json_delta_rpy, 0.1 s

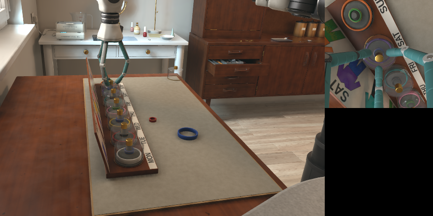R 594 -543 77, 0 0 -100, -20 98 0, 32, tips 0 -22 199, 20 11 199, -19 11 199. Base. Camera 1024 429 438, -52 -76 -40, -84 54 6

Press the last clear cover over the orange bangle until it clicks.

{"arm": {"position": {"x": -12.4, "y": -3.5, "z": 6.9}, "grip": 0.19}}
